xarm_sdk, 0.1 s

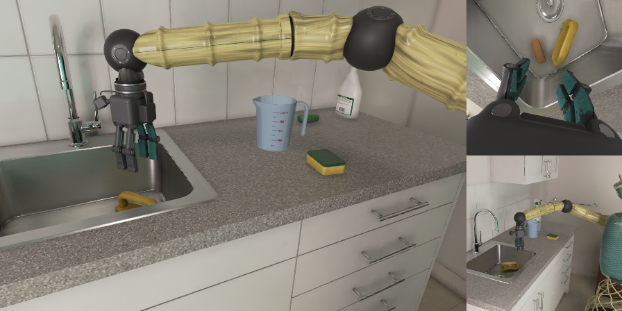R 767 349 974, 0 0 -100, 64 -77 0, 62. Camera 81 448 1271, 82 -41 -40, -44 -90 3
arm.set_servo_cartesian([766.9, 348.5, 973.6, -180.0, 0.2, 39.7])
arm.set_gripper_position(468)

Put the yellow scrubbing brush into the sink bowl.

finish()
